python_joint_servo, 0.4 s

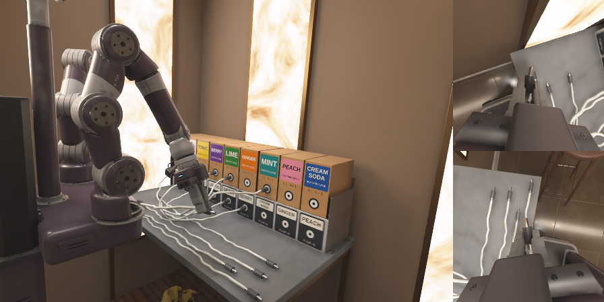R joints 2 -17 21 145 -51 31 112, 263 -284 201, 16 -40 -90, -94 -35 -1, 16. L joints 48 -8 18 142 6 4 9, 259 407 195, 29 31 -90, 87 -48 11, 16. Torso joints 665. Base. Camera -192 -848 488, 68 72 -16, 73 -68 5
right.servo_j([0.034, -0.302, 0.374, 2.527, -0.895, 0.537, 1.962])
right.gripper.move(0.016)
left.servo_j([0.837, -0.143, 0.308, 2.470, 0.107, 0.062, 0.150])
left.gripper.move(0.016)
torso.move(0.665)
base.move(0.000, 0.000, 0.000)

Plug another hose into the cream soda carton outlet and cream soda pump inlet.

right.servo_j([0.081, -0.172, 0.290, 2.401, -0.830, 0.509, 1.701])
right.gripper.move(0.000)
left.servo_j([0.596, -0.117, 0.258, 2.432, -0.098, 0.127, 0.474])
left.gripper.move(0.000)
